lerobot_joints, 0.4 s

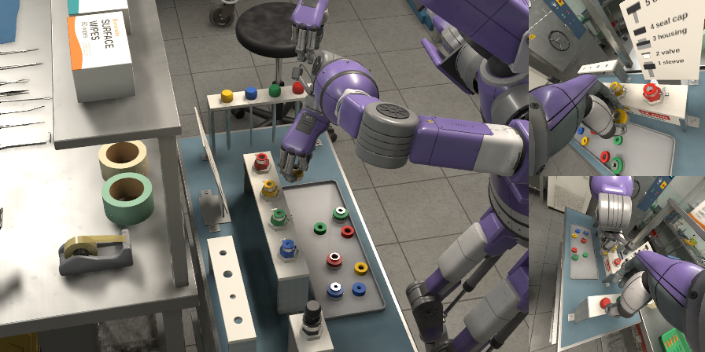R joints 157 87 -109 118 118 -77 -22, 376 -289 272, 1 -1 -100, 56 83 0, 41, tips 15 19 125, 23 75 126, 7 75 125, -10 40 66. L joints 125 -1 -103 95 78 -104 138, 459 -59 137, 0 0 -100, -70 -71 0, 25, tips 15 -27 125, 24 -66 126, 6 -68 125, -10 -42 57. Torso joints 463. Base. Camera 773 1155 1268, -15 -72 -68, -98 19 1
{"right_j1.pos": 156.7, "right_j2.pos": 87.3, "right_j3.pos": -108.7, "right_j4.pos": 117.8, "right_j5.pos": 117.9, "right_j6.pos": -77.3, "right_j7.pos": -21.9, "right_grip.pos": 42, "right_thumb_x.pos": 15.4, "right_thumb_y.pos": 19.0, "right_thumb_z.pos": 124.6, "right_index_x.pos": 23.4, "right_index_y.pos": 74.7, "right_index_z.pos": 125.9, "right_middle_x.pos": 6.5, "right_middle_y.pos": 74.5, "right_middle_z.pos": 125.3, "right_ring_x.pos": -9.9, "right_ring_y.pos": 40.2, "right_ring_z.pos": 65.8, "left_j1.pos": 125.0, "left_j2.pos": -0.7, "left_j3.pos": -102.6, "left_j4.pos": 94.7, "left_j5.pos": 77.7, "left_j6.pos": -104.3, "left_j7.pos": 137.8, "left_grip.pos": 26, "left_thumb_x.pos": 14.8, "left_thumb_y.pos": -26.7, "left_thumb_z.pos": 124.6, "left_index_x.pos": 24.4, "left_index_y.pos": -66.3, "left_index_z.pos": 126.0, "left_middle_x.pos": 6.2, "left_middle_y.pos": -67.7, "left_middle_z.pos": 125.2, "left_ring_x.pos": -9.9, "left_ring_y.pos": -42.1, "left_ring_z.pos": 56.6, "t1.pos": 463.4, "forward.pos": 0.0, "left.pos": 0.0, "turn_left.pos": 0.0}

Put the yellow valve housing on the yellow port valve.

{"right_j1.pos": 156.8, "right_j2.pos": 87.4, "right_j3.pos": -108.6, "right_j4.pos": 117.8, "right_j5.pos": 118.0, "right_j6.pos": -77.4, "right_j7.pos": -21.9, "right_grip.pos": 42, "right_thumb_x.pos": 15.3, "right_thumb_y.pos": 19.3, "right_thumb_z.pos": 124.6, "right_index_x.pos": 23.9, "right_index_y.pos": 74.3, "right_index_z.pos": 125.9, "right_middle_x.pos": 6.5, "right_middle_y.pos": 73.9, "right_middle_z.pos": 125.2, "right_ring_x.pos": -9.9, "right_ring_y.pos": 40.1, "right_ring_z.pos": 65.6, "left_j1.pos": 126.9, "left_j2.pos": -8.7, "left_j3.pos": -106.0, "left_j4.pos": 60.3, "left_j5.pos": 95.8, "left_j6.pos": -115.6, "left_j7.pos": 152.8, "left_grip.pos": 11, "left_thumb_x.pos": 16.7, "left_thumb_y.pos": -40.2, "left_thumb_z.pos": 121.1, "left_index_x.pos": 23.0, "left_index_y.pos": -58.0, "left_index_z.pos": 124.0, "left_middle_x.pos": 6.0, "left_middle_y.pos": -62.0, "left_middle_z.pos": 123.4, "left_ring_x.pos": -9.9, "left_ring_y.pos": -42.2, "left_ring_z.pos": 56.1, "t1.pos": 463.2, "forward.pos": 0.0, "left.pos": 0.0, "turn_left.pos": 0.0}
